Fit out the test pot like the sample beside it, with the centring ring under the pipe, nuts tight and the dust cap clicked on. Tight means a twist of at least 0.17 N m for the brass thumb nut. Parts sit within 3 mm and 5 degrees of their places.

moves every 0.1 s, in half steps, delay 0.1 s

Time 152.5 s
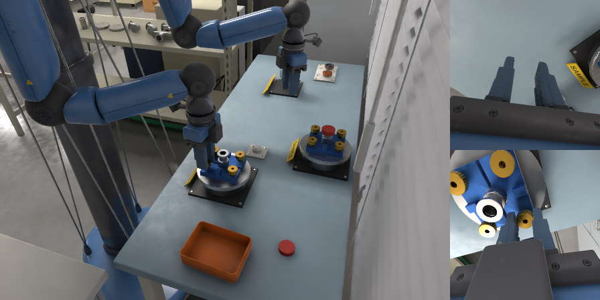C538 R485642414500600500441500419023e405591409 L549633488500600500530500405031e472588505

R500502500500618500500
R500502500500618500500
R500502500500620498500
R500502500500618498500
R500502500500618500500
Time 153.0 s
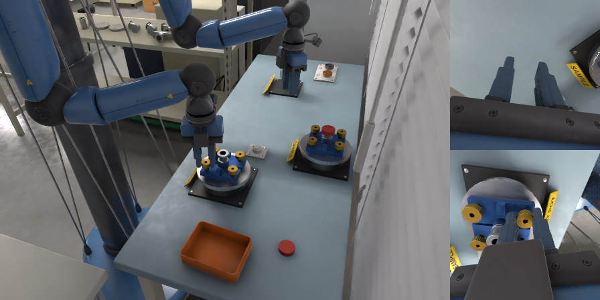C538 R485642414500600500402500518023e405591409 L549633488500600500530500405031e472588505

R500502500500618500500
R500502500500618498500
R500502500500610500500
R500502500500570500500
hold
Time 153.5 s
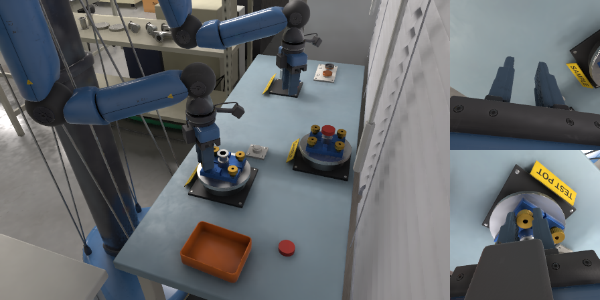C538 R485642414500600500465500594023e406591410 L549633488500600500530500405031e472588505

hold
hold
R500502500500500500510
R500502500500500500508
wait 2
R498498500500474500500
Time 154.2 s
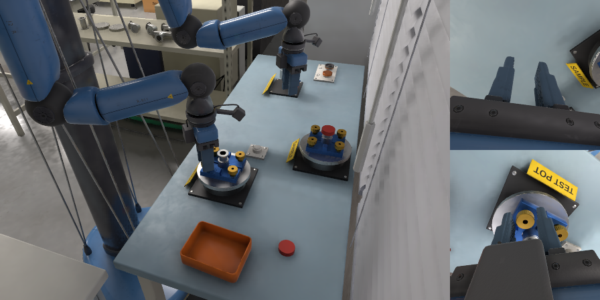C538 R485642414500600500469500595033e405591409 L549633488500600500530500405031e472588505

R498498500500426500500
R500498500500394500500
R500500500500384500500
R500500500500382500500
R500500500500382500500
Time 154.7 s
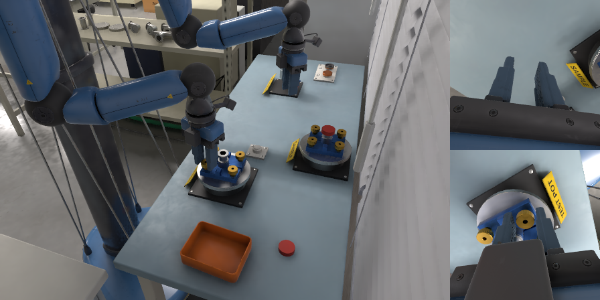C538 R485642414500600500415500553031e405591409 L549633488500600500530500405031e472588505

R500498500500382500500
R500498500500382500500
R500500500500382500500
R500500500498382500500
R500500500498382500500
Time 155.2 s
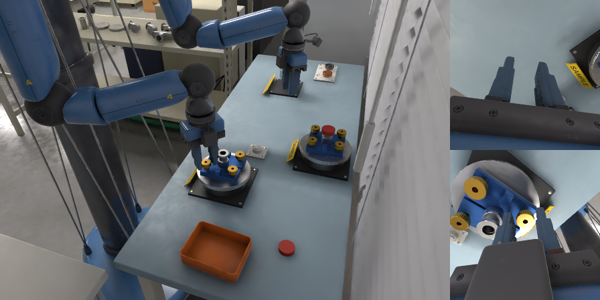C538 R485642414500600500416500446031e405591409 L549633488500600500530500405031e472588505

R498500502500382502500
R498500500500382502500
R500498500500384500500
R500498500500384500500
R500500500500382500500
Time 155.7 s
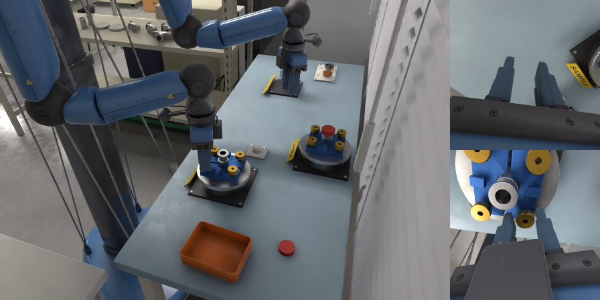C538 R485642414500600500511500401031e405591409 L549633488500600500530500405031e472588505

R500500500500382500500
R500500500498382500500
R500498500498382500500
R500498500500382500500
R500500500500382500500
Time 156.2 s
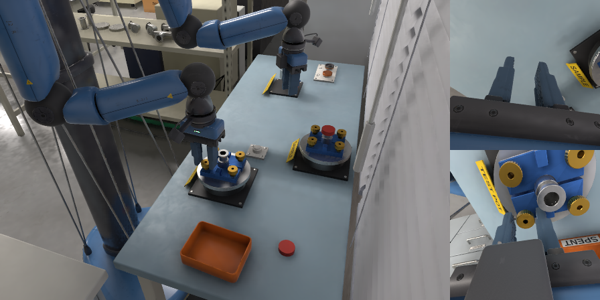C538 R485642414500600500594500467031e405591409 L549633488500600500530500405031e472588505

R500500500500382500500
R498500500500408500469
R500500500500456500500
hold
hold
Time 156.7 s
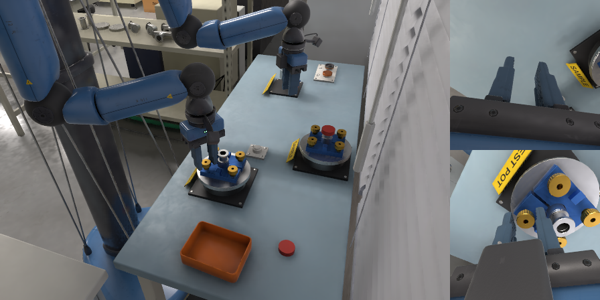C538 R485642414500600500586500551031e405591409 L549633488500600500530500405031e472588505

hold
hold
R500498500500528500500
R500498500500574500500
R500498500500606500500
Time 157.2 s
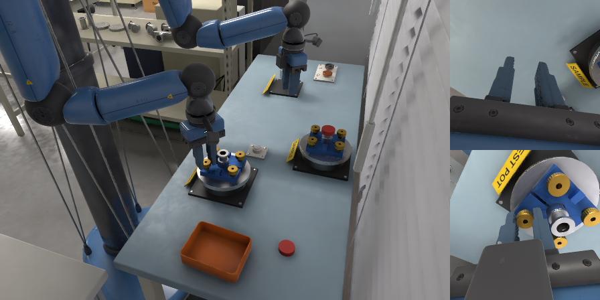C538 R485642414500600500590500544023e405591409 L549633488500600500530500405031e472588505

R500498500500616500500
R500498500500618500500
R500500500500618500500
R500500500500618500500
R500500500500618500500
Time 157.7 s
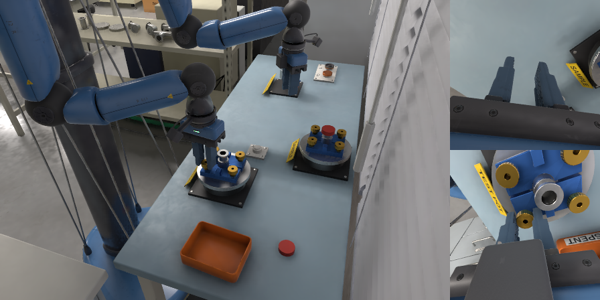C538 R485642414500600500581500442023e405591409 L549633488500600500530500405031e472588505

R500500500500618500500
R500500500500618498500
R500500500500618498500
R500500500500618500500
R500500500500618500500
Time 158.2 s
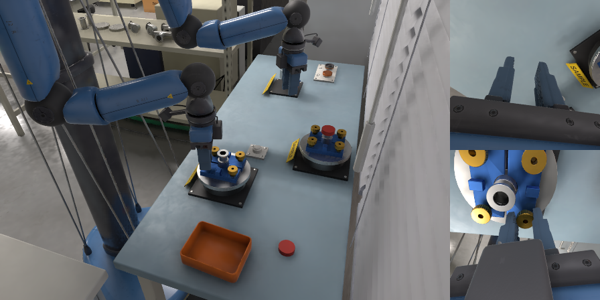C538 R485642414500600500483500401023e405591409 L549633488500600500530500405031e472588505

R500500500500618498500
R500500500500618498500
R500500500500618500500
R500500500502618500500
R500500500500618498500
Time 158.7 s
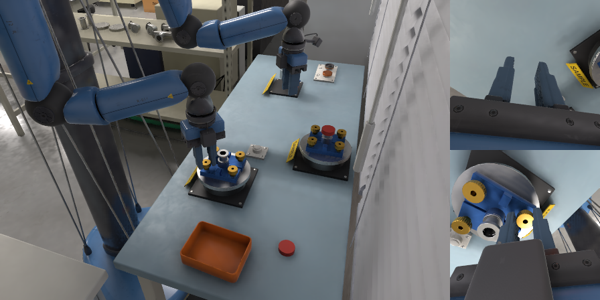C538 R485642414500600500404499473023e406591409 L549633488500600500530500405031e472588505

R500500500500618498500
R500500500500618498500
R500500500500618498500
R500500500500618498500
R500500500500590500510
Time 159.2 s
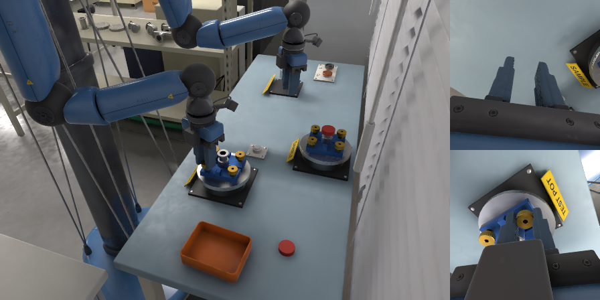C538 R485642414500600500434500575023e405591409 L549633488500600500530500405031e472588505

R500500500500544500507
hold
hold
hold
hold
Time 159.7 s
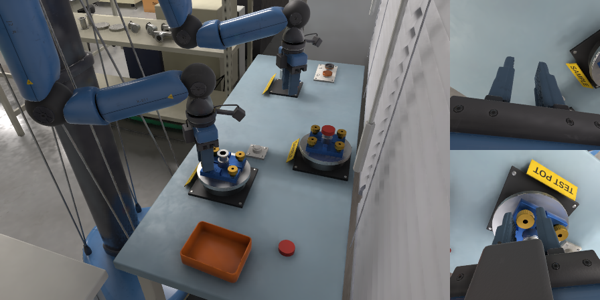C538 R485642414500600500470500595033e405591409 L549633488500600500530500405031e472588505

R498498500500474500500
R500498500500426500500
R500500500500392500500
R500500500500384500500
R500500500500382500500
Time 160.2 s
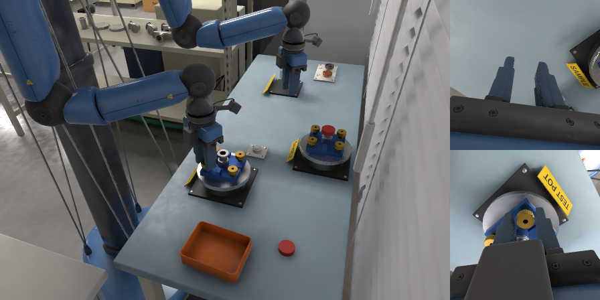C538 R485642414500600500429500570030e405591409 L549633488500600500530500405031e472588505

R500500500500382500500
R500500500500382500500
R498500502500382500500
R498500502500382500500
R500498500500382500500
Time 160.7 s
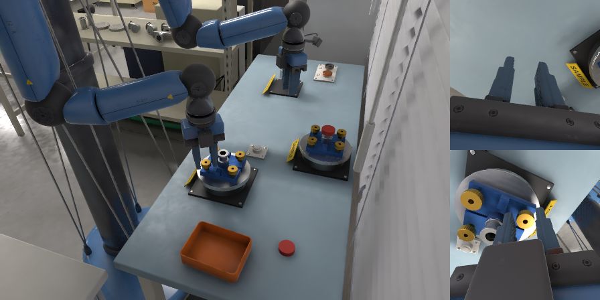C538 R485642414500600500406500466030e405591409 L549633488500600500530500405031e472588505

R500498500498382500500
R500500500498384500500
R500500500500382500500
R500500500500382502500
R500500500500382500500
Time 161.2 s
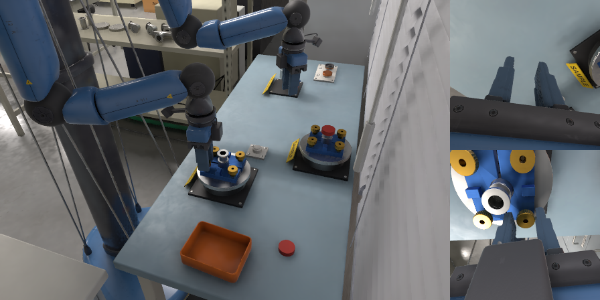C538 R485642415500600500489500401030e405591409 L549633488500600500530500405031e472588505

R500500500500382500500
R500498500500382500500
R500498500498382500500
R500500500498382500500
R498500500500384500500
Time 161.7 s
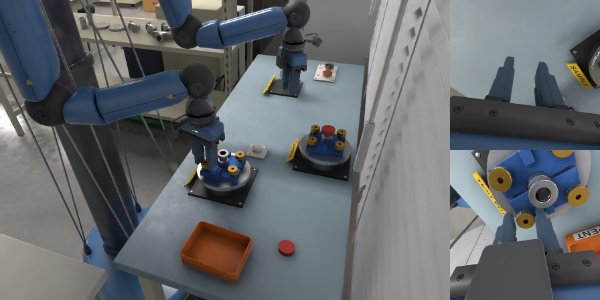C538 R485642415500600500585500447030e405591409 L549633488500600500530500405031e472588505

R500500500500382500500
R500500500500382500500
R500500500500410500500
R500498500500456500500
hold
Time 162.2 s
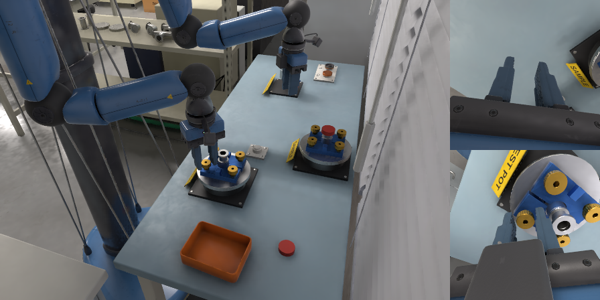C538 R485642415500600500589500547030e405591409 L549633488500600500530500405031e472588505

R500500500
hold
R498500500500500500469
hold
hold
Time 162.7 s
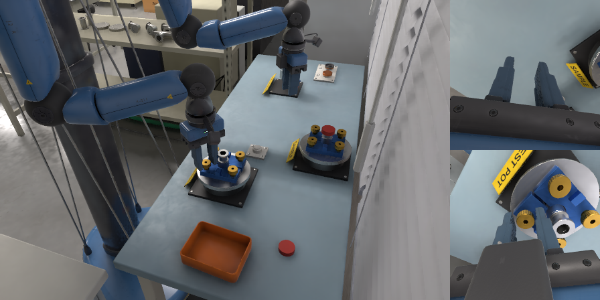C538 R485642414500600500586500551030e405591409 L549633488500600500530500405031e472588505

hold
hold
hold
R500500500500528500500
R500500500500576500500
R500500500500606500500
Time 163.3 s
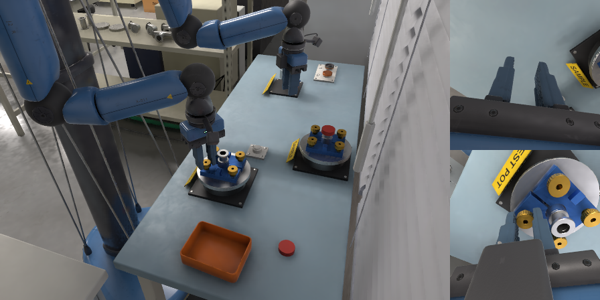C538 R485642415500600500590500544023e405591409 L549633488500600500530500405031e472588505

R500500500500616500500
R500500500500618500500
R498500500500618500500
R498500500500618500500
R498500500500618500500
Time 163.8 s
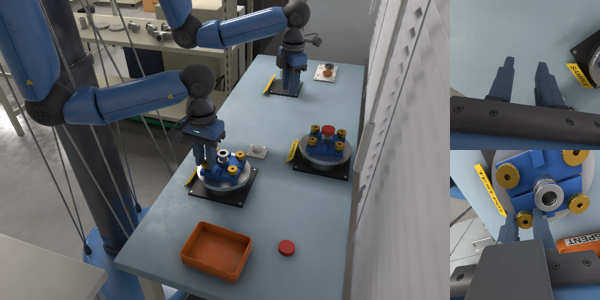C538 R485642415500600500581500442023e405591409 L549633488500600500530500405031e472588505

R498498500500618500500
R498498500500618500500
R498498500500618500500
R498498500500618498500
R498498500500618498500
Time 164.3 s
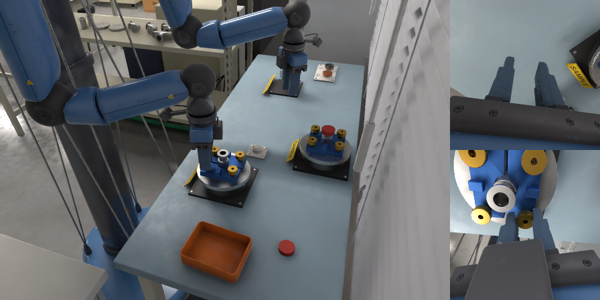C538 R485642414500600500483500401023e406591409 L549633488500600500530500405031e472588505

R498498502500618500500
R498498502502618500500
R498498502502618498500
R498498502500618498500
R498498502500618500500
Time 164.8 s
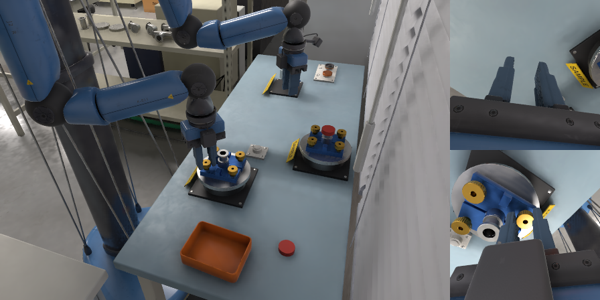C538 R485642414500600500404500473023e405591409 L549633488500600500530500405031e472588505

R500498502500618498500
R500498502500618498500
R500498502500618498500
R500498502500618498500
R500498502500592498510
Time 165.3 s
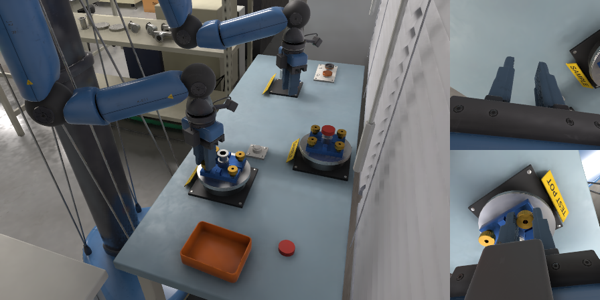C538 R485642414500600500434500575023e405591409 L549633488500600500530500405031e472588505

R500498502500544498507
hold
hold
hold
hold
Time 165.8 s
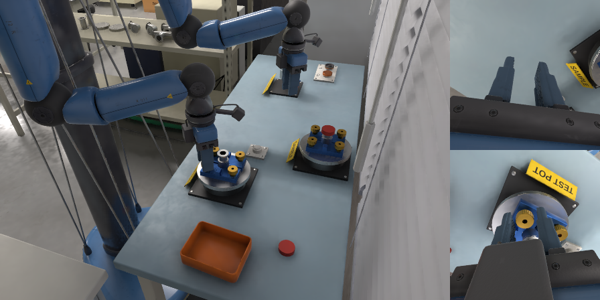C538 R485642415500600500470500595030e405591409 L549633488500600500530500405031e472588505

R500500498500472500500
R500500498500426500500
R500500500500394502500
R500500500500384502500
R500498500500382500500
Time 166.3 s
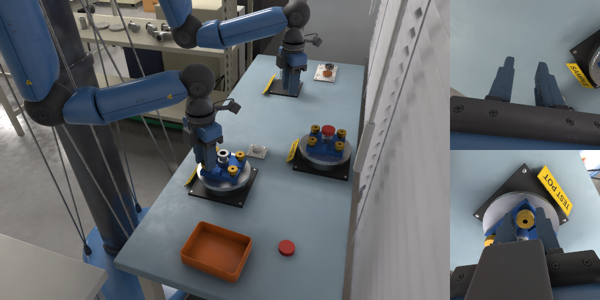C538 R485642414500600500429500571030e405591409 L549633488500600500530500405031e472588505

R500498500500382500500
R500500500500382500500
R500500500500382500500
R498500500500382500500
R500500500500382500500
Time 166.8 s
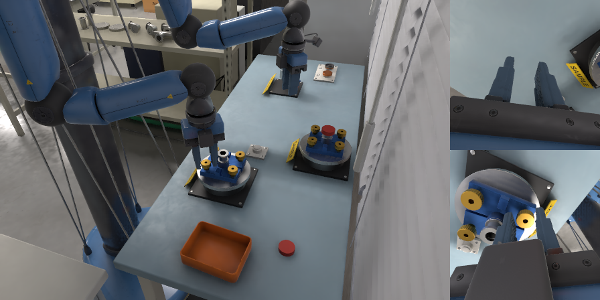C538 R485642414500600500406500467030e405591409 L549633488500600500530500405031e472588505

R500500500500382500500
R500498500498382500500
R500498500498384500500
R500500500500382502500
R500500500500382502500
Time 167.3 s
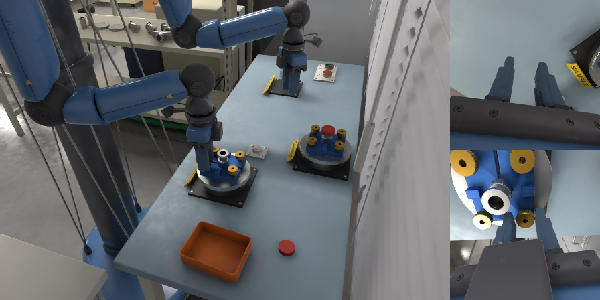C538 R485642414500600500489500401030e405591409 L549633488500600500530500405031e472588505

R500500500500382500500
R500500500500382500500
R498500500500382500500
R500498500500382500500
R500498500500382500500
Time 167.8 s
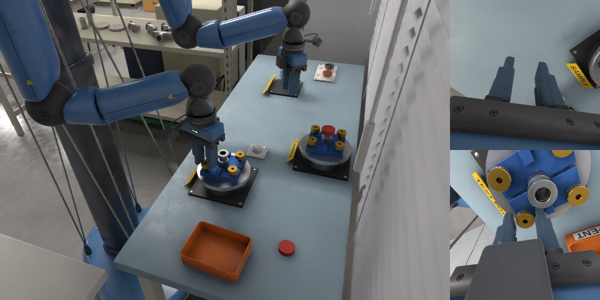C538 R485642414500600500585500447030e405591409 L549633488500600500530500405031e472588505

R500500500498382500500
R500500500498382500500
R500500502500408500469
R500500500500456500500
hold
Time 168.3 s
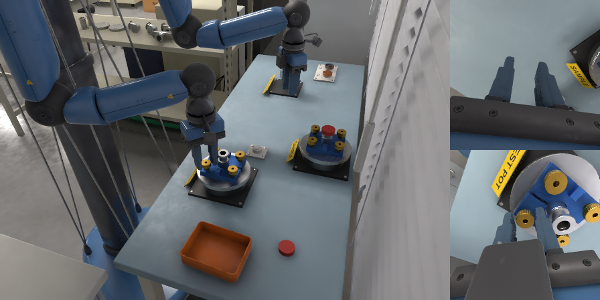C538 R485642415500600500588500547030e405591409 L549633488500600500530500405031e472588505

hold
hold
hold
R500498500500528500500
R500498500500574500500
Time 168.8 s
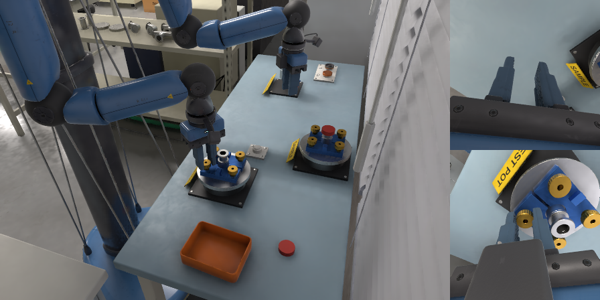C538 R485642414500600500587500549023e405591409 L549633488500600500530500405031e472588505

R500500500500606500500
R500500500500618498500
R500500500500618498500
R500500500500618498500
R500500500500618498500
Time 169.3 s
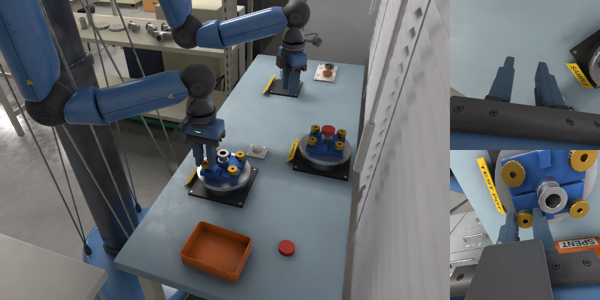C538 R485642414500600500587500451023e405591409 L549633488500600500530500405031e472588505

R500500500500618498500
R500500500500618498500
R500500500500618498500
R500500500500618498500
R500500500500618500500
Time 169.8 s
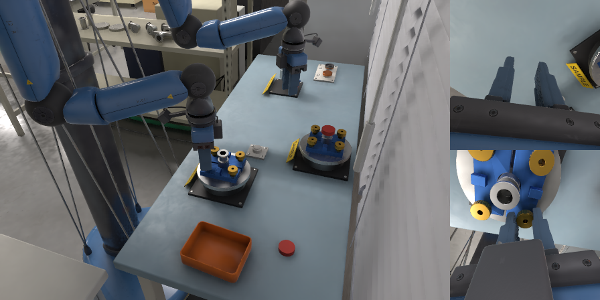C538 R485642414500600500494500400023e405591409 L549633488500600500530500405031e472588505

R500500500500618500500
R500500500500618500500
R500500500500618500500
R500500500500618498500
R500500500500618498500
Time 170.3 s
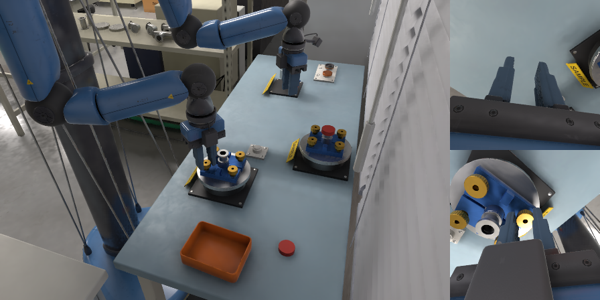C538 R485642414500600500407500462023e406591409 L549633488500600500530500405031e472588505

R500500500500618498500
R500500500500618498500
R500500500500618498500
R500500500500618498500
R500500500500618498500
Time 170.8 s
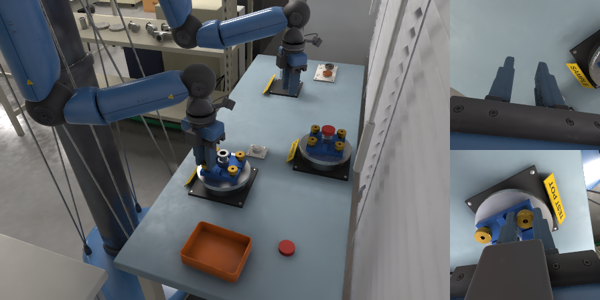C538 R485643414500600500426500567023e406591409 L549633488500600500530500405031e472588505

R500500500500592498500
R500500500500544498500
hold
hold
R500500500500500500510
R500500500500500500508
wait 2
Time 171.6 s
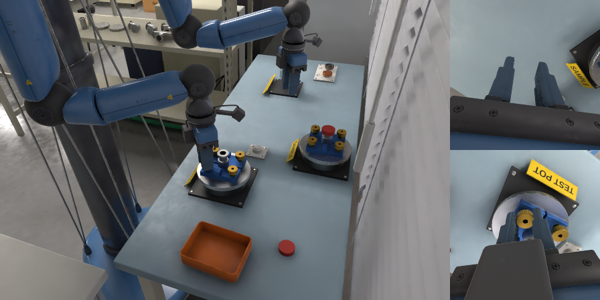C538 R485643414500600500470500595023e405591409 L549633488500600500530500405031e472588505

hold
hold
R498498500500492500500
R498498500498450500500
R500500500498406500500
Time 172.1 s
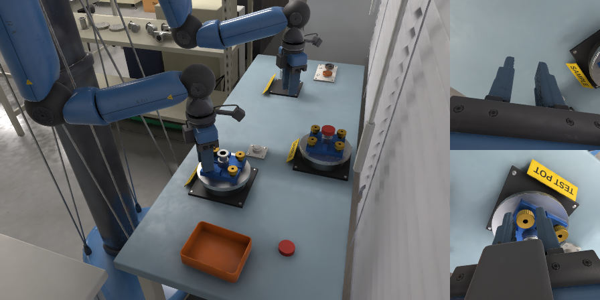C538 R485642414500600500467500595031e405591409 L549633488500600500530500405031e472588505

R500500500500388500500
R500500500500384502500
R500500500500384502500
R500500500500384500500
R500498500500384500500
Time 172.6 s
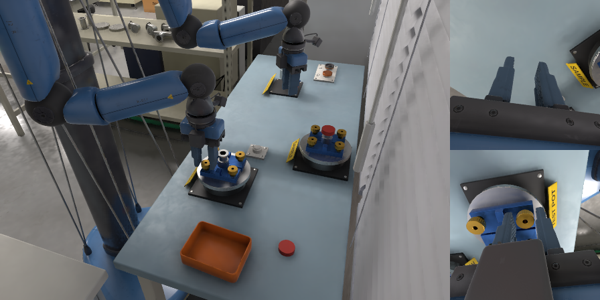C538 R485643414500600500403500523031e405591409 L549633488500600500530500405031e472588505

R500498500500382500500
R500500500500382500500
R500500500500384500500
R500500500500384500500
R500500500500382500500
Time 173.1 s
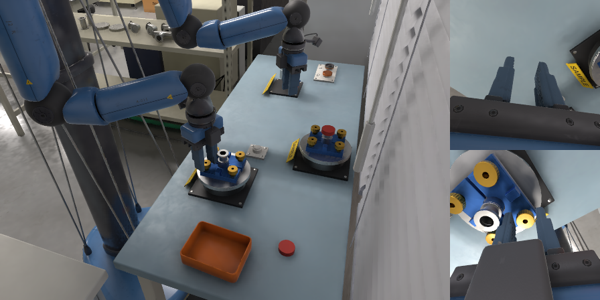C538 R485643414500600500436500423031e405591409 L549633488500600500530500405031e472588505

R498500502498382500500
R498500502498382500500
R500498500500384500500
R500498498500384502500
R500500500498384500500
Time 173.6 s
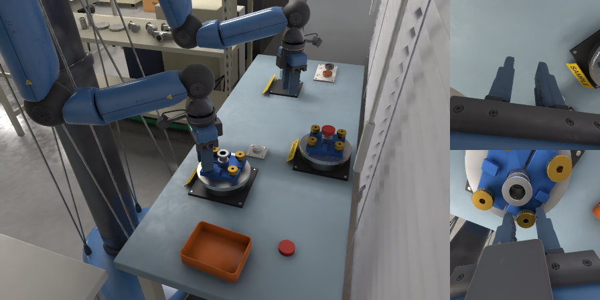C538 R485642415500600500542500409031e405591409 L549633488500600500530500405031e472588505

R500500500500382500500
R500500500500382500500
R500500500500384500500
R500500500498384500500
R500498500498382500500
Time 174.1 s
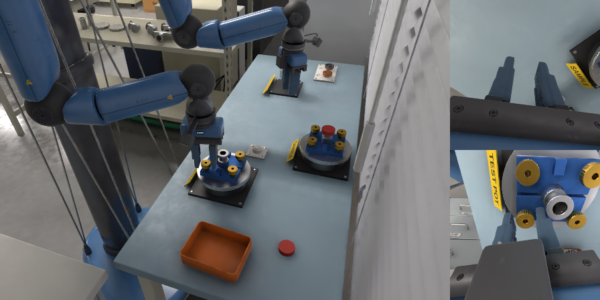C538 R485643414500600500600500497031e405591409 L549633488500600500530500405031e472588505

R500500500500384500500
R500500500500384500500
R500500500500382500500
R498498500500390500469
R498498500500432500500
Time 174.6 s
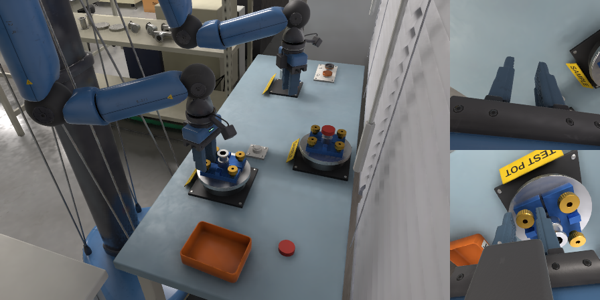C538 R485643414500600500546500589031e405591409 L549633488500600500530500405031e472588505

R500500500
hold
hold
hold
R500500500500508500500
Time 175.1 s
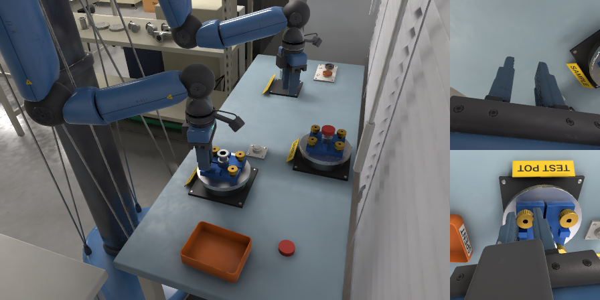C538 R485642414500600500518500598023e405591409 L549633488500600500530500405031e472588505

R500500500500548500500
R500500500500592500500
R500500500500612500500
R500500500500614500500
R500500500500614500500
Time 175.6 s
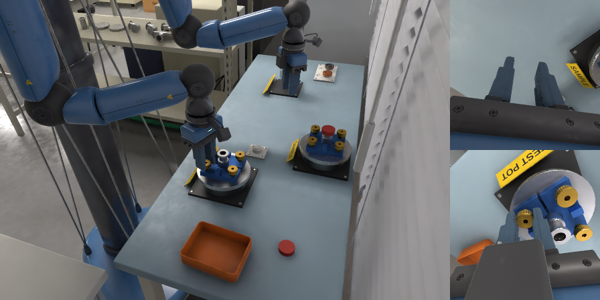C538 R485642414500600500577500564023e405591409 L549633488500600500530500405031e472588505

R500500500500616500500
R500500500500616500500
R500500500500614500500
R500500500500614500500
R498500500500616500500
